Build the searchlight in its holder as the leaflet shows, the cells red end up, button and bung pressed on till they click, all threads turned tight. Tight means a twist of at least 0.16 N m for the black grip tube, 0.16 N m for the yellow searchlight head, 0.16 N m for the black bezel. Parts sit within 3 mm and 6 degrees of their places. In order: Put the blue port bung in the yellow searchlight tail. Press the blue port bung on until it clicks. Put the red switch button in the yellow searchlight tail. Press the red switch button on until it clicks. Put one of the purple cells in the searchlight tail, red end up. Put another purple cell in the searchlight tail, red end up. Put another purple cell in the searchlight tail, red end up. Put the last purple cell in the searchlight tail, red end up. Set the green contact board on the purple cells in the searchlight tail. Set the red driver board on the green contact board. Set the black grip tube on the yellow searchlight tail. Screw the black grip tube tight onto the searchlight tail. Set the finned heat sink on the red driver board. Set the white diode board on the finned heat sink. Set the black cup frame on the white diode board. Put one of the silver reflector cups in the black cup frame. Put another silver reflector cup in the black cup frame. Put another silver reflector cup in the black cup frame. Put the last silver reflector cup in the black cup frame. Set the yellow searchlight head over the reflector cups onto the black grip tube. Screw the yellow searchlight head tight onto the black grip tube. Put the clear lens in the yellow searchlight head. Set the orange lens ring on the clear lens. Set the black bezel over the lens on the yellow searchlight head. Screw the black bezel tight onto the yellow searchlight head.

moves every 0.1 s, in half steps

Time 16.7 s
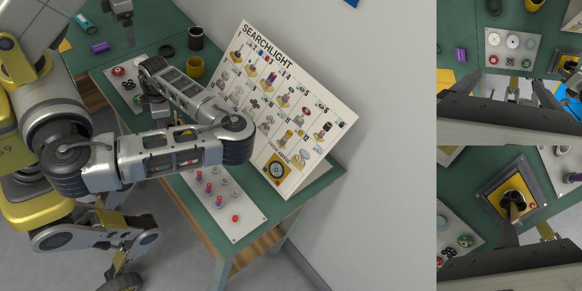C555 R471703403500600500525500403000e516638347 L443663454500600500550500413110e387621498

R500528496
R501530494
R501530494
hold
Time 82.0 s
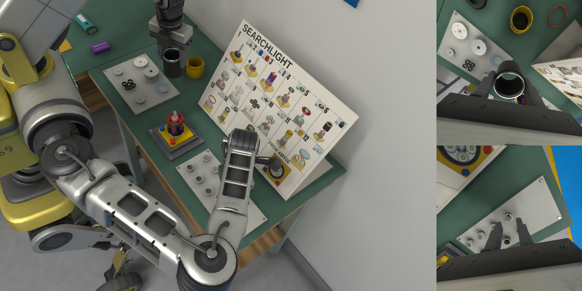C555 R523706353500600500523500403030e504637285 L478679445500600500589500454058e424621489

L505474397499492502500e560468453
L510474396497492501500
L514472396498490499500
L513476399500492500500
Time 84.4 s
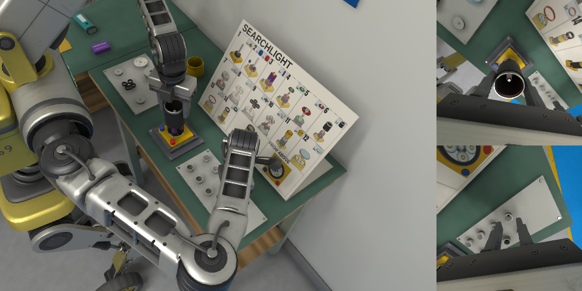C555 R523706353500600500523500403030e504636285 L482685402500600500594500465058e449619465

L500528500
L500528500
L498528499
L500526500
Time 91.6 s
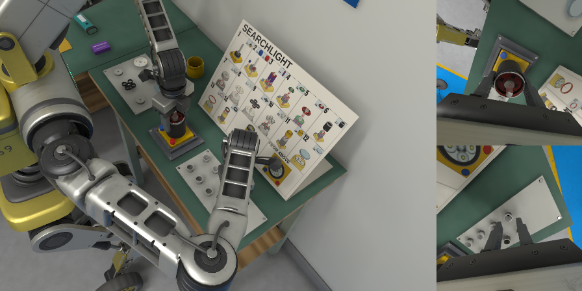C555 R523706353500600500523500403030e504636285 L482697402501600499564500577058e451621464

L499502502502612501500
L499500502500612500500
L498500503500610500500
L501500503500610500500
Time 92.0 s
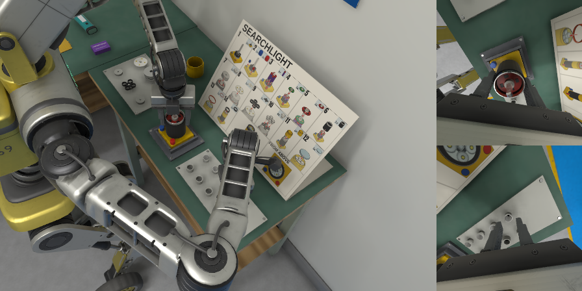C555 R523706353500600500523500403030e504636285 L482697402501600499600499493058e451624465

L501500503502610501500
L501500503502610501500e501502498
L501500503502610501500
L501500503501610498500
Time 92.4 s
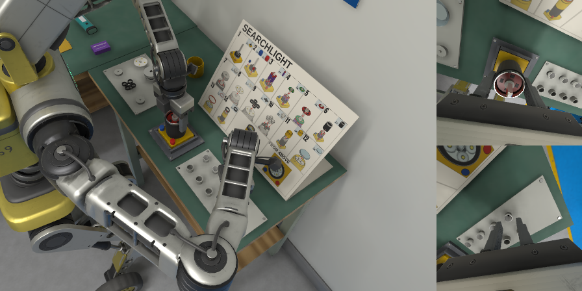C555 R523706353500600500523500403030e504637285 L482697402500600500562500422058e451626465

L501500503501610498500
L501500503501612498500
L501500503502612501500
L502500501503610499500
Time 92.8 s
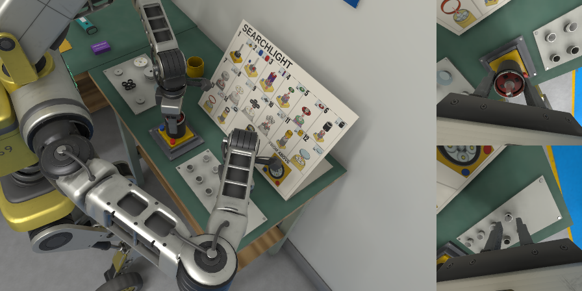C555 R523706353500600500523500403030e504637285 L481697402500600500483500401058e451628466

L502500501501610498500e501500498
L502500501500606500500
L502500501500588500500
L502500501501560498510
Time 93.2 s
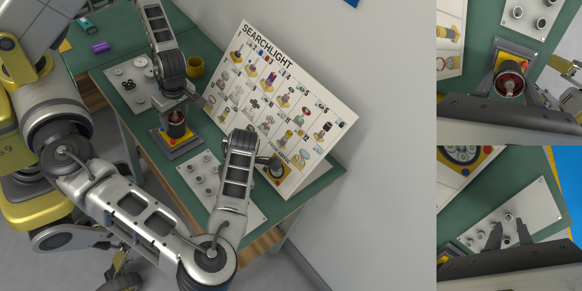C555 R523706353500600500523500403030e504637285 L482697402500600500423500436058e451629466

L502500501501510498509
L500500500500464500500
L498500499500426500500
L500500500500400500500
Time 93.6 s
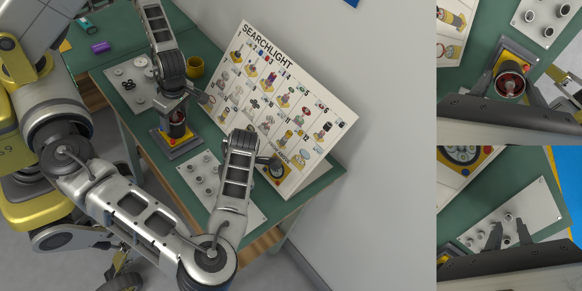C555 R523706353500600500523500403030e504637285 L482697402500600500449500414067e451629466

L500500500500390500500e501486494
L500500500500390500500
L500500500500390500500
L500500500499390502500
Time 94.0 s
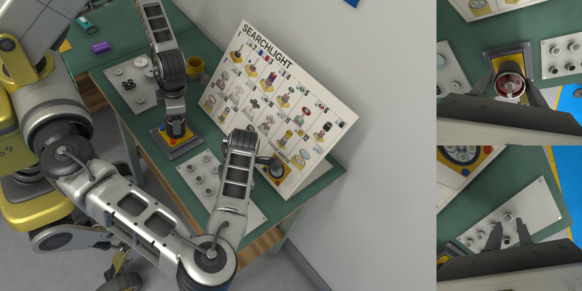C555 R523706353500600500523500403030e504637285 L482697402500600500529500404067e451627465

L500500500499390502500
L500500500500390500500
L500500500501388498500
L500500500500388500500
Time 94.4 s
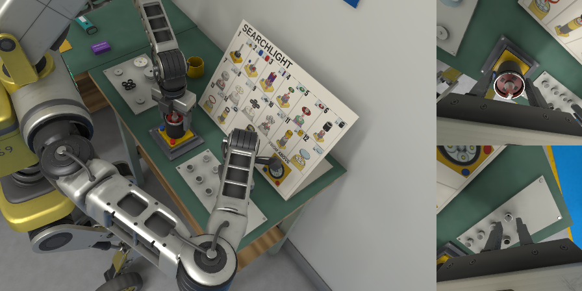C555 R523706353500600500523500403030e504637285 L482697402500600500591500458067e451626465

L500500500500390500500e499484497
L500500500500390500500
L498500499500390500500
L500500500500390500500
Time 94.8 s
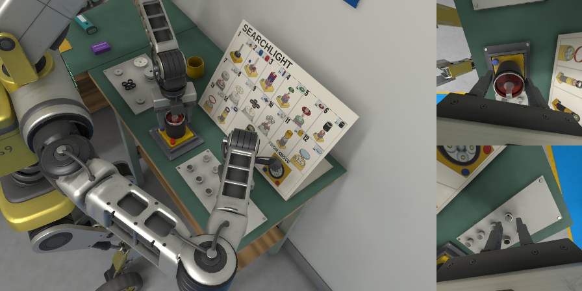C555 R523706353500600500523500403030e504637285 L482697402500600500592500539067e451623464

L500500500500390500500
L500500500500390500500
L500500500500390500500
L500500500500388500500e499482493
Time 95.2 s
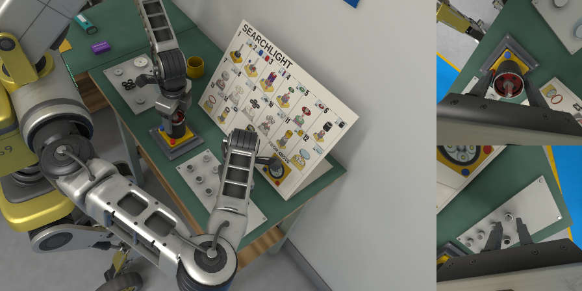C555 R523706353500600500523500403030e504637285 L482697402500600500543500590067e451621464

L500500500500388500500
L500500500500390500500
L500500500500390500500
L500500500500390500500
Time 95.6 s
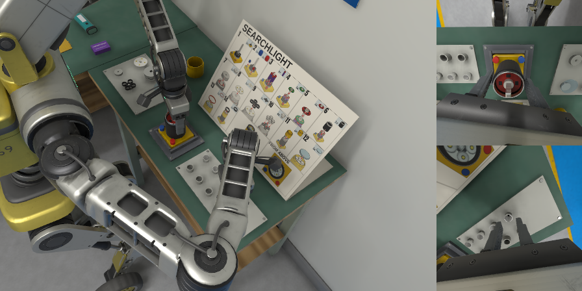C555 R523706353500600500523500403030e504637285 L482697402500600500452500588067e450618462

L500500500500390500500
L500500500500390500500e500478488
L500500500500390500500
L500500500500394500500
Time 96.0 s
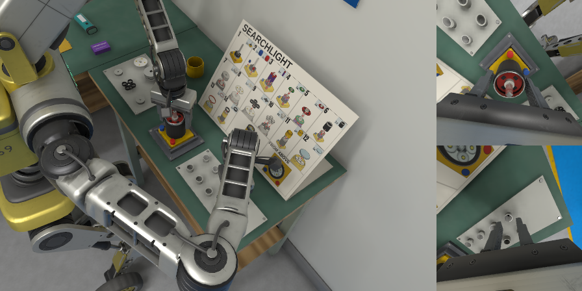C555 R523706353500600500523500403030e504636285 L482697402501600500406501533067e450613460

L500500500499412502500
L500500500500436500500
L500500500500466500500
hold
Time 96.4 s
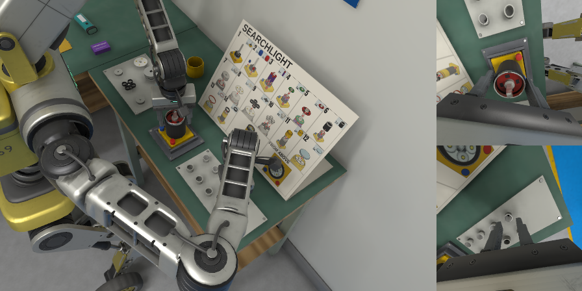C555 R523706353500600500523500403030e504636285 L482697402500600500401500484067e450611459

hold
L500500500500524500487
L500500500500550500500
L500500500500578500500
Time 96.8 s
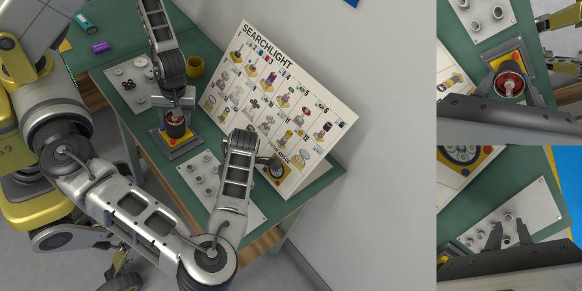C555 R523706353500600500523500403030e504636285 L482697402500600500400500510058e450612460

L500500500500600500500
L500500500500608500500
L500500500500610500500
L499500502500610500500
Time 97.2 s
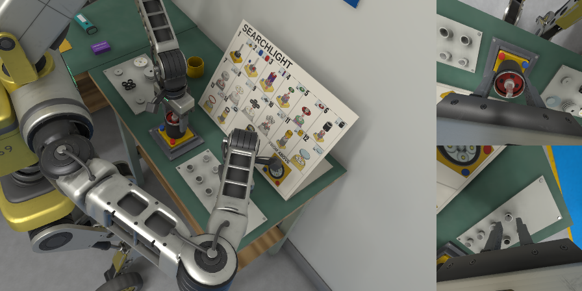C555 R523706353500600500523500403030e504636285 L482697402500600500439500579058e451617462

L499500502500610500500e500510504
L499500502500612500500
L499500502500612500500
L499500502500610500500
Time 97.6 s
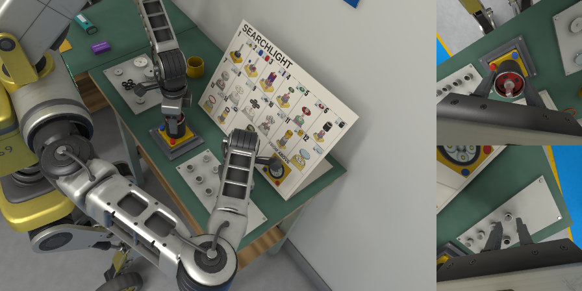C555 R523706353500600500523500403030e504637285 L482697402500600499518501598058e451620463

L499500502500610500500
L499500502502610501500
L499500502502610501500
L499500502500610500500e500506504
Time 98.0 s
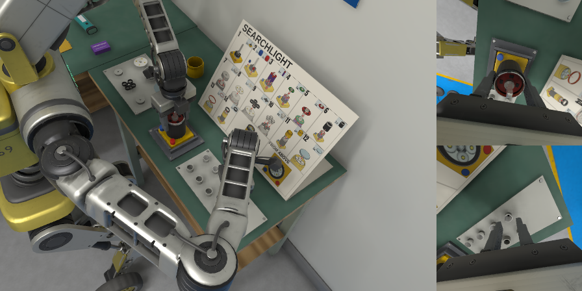C555 R523706353500600500523500403030e504637285 L482697402500600500585500553058e451623464

L498500503500612500500
L500500504500612500500
L501500503502610501500
L501500503503610499500
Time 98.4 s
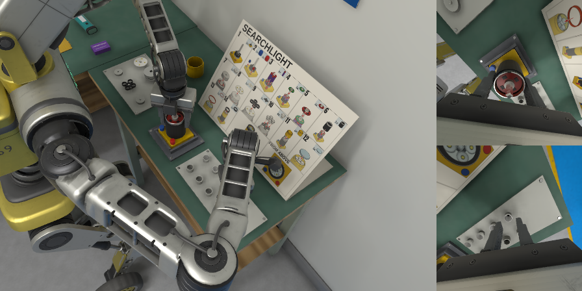C555 R523706353500600500523500403030e504636285 L482697402500600500596500473058e451625465

L501500503501610498500
L501500503500610500500
L501500503500610500500e499502502
L501500503500610500500
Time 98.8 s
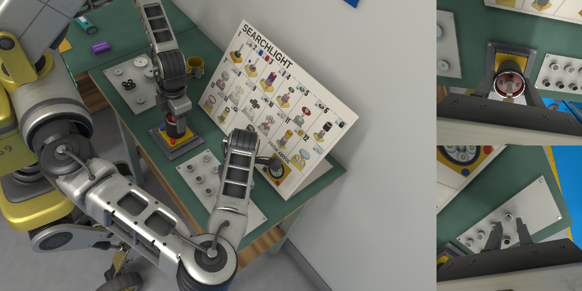C555 R523706353500600500523500403030e504636285 L481698402500600499544500410058e451627465

L501500503501610498500
L501500503501612498500
L502500501501612498500
L502500501501610498500
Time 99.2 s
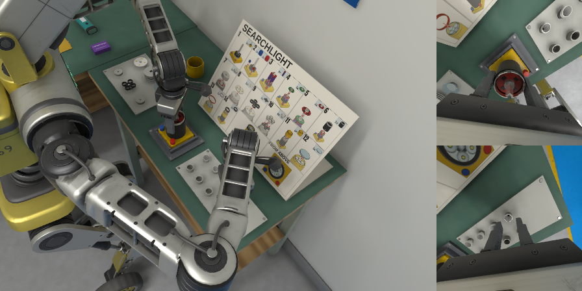C555 R523706353500600500523500403030e504636285 L481698402500600499473500404058e451629466

L502500501500606500500
L502498501500588500500
L502498501501560498510
L500500500501510498509e501494498
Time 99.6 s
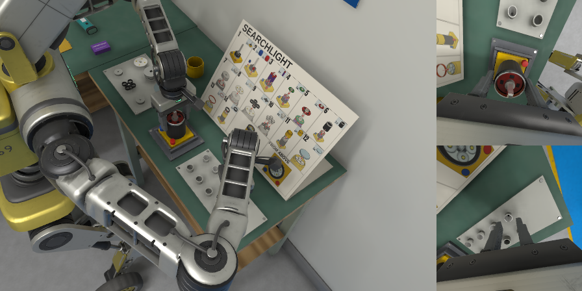C555 R523706353500600500523500403030e504636285 L482698402500600500420500440068e451630466

L500500500500464500500
L500500500502426501500
L500500500502400501500
L500500500500390500500e500488496
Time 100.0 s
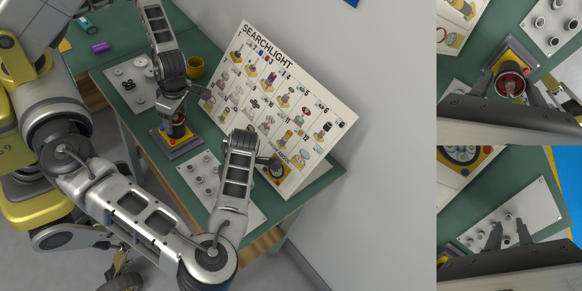C555 R523706353500600500523500403030e504636285 L482698402500600500458500409067e451629466

L498500499500390500500
L498500499500390500500
L500500500500390500500
L500500500500390500500
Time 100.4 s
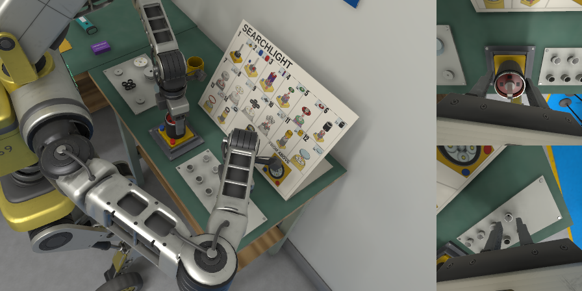C555 R523706353500600500523500403030e504636285 L482698402500600500539500408067e451627465

L500500500500388500500
L500500500500388500500
L500500500500390500500e499488497
L500500500500390500500
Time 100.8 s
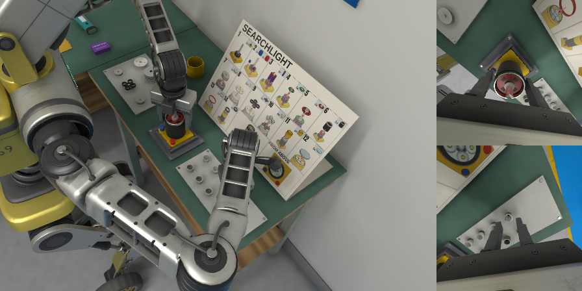C555 R523706353500600500523500403030e504637285 L482698402500600500597500478067e451625465

L500500500500390500500
L500500500500390500500
L500500500500390500500
L500500500500390500500
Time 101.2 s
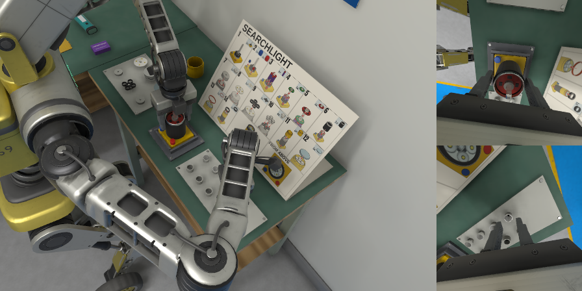C555 R523706353500600500523500403030e504637285 L482698402500600500582500557067e451624464

L500500500500390500500e499484497
L500500500501390498500
L500500500501388498500
L500500500500388500500
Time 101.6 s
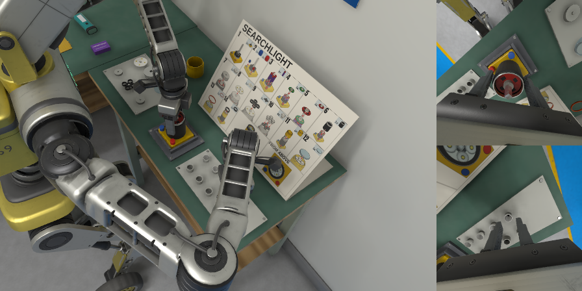C555 R523706353500600500523500403030e504636285 L482698402500600500523500597067e451621464

L500498500499390502500e499484493
L500500500500390500500
L500500500500390500500
L500500500500390500500
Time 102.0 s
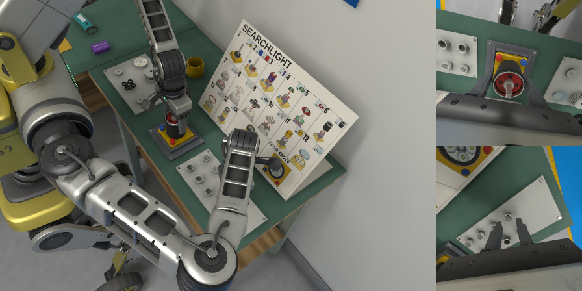C555 R523706353500600500523500403030e504636285 L482698402500600500435500576067e451617462

L500500500500390500500
L500500500500390500500
L500500500500394500500e498476487
L500500500500412500500
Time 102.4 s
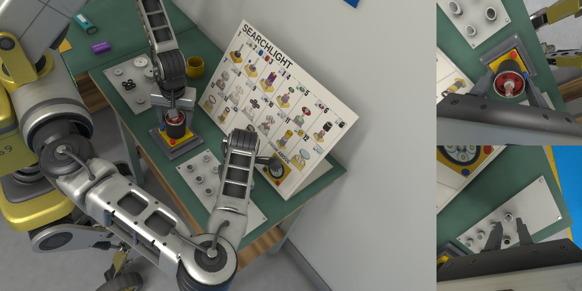C555 R523706353500600500523500403030e504636285 L482698402500600500400500506067e450613460

L500500500500436500500
L500500500500466500500
hold
hold
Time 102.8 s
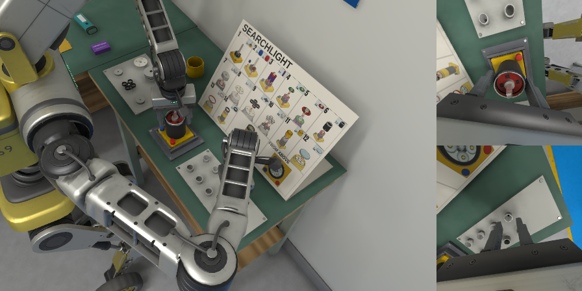C555 R523706353500600500523500403030e504636285 L482698402500600500401500484067e450611459

L500500500499524502487
L500500500499550502500
L500500500500578500500
L500500500500600500500
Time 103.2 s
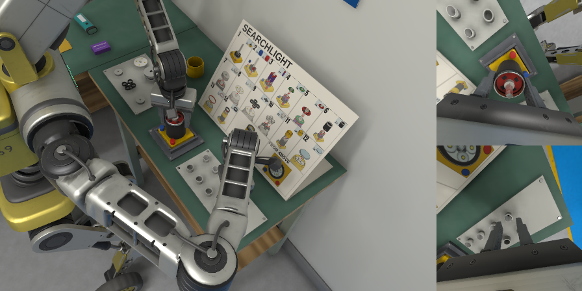C555 R523706353500600500523500403030e504636285 L482698402500600500404500529058e450614460

L500500500500608500500
L499500502500610500500
L499500502500610500500
L499500502500610500500
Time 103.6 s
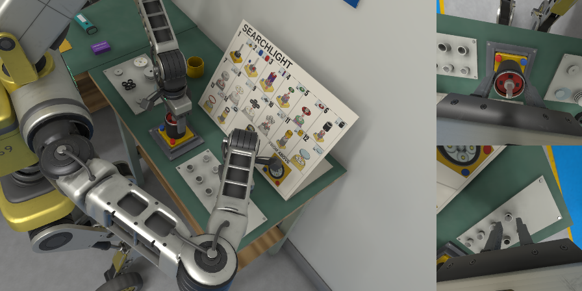C555 R523706353500600500523500403030e504636285 L482698402500600500456500590058e451618462

L499500502500612500500
L499500502500612500500e500508504
L499500502500610500500
L499500502502610501500
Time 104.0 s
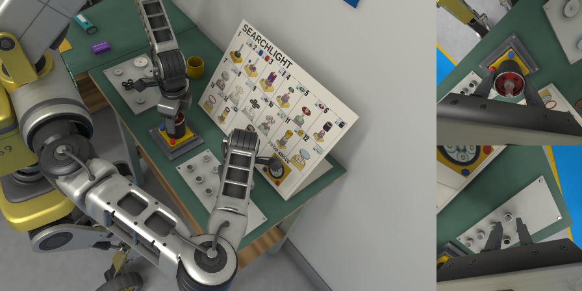C555 R523706353500600500523500403030e504636285 L482698402500600500538500593058e451621464

L499500502502610501500
L499500502502610501500
L499500502500610500500
L498500503500612500500
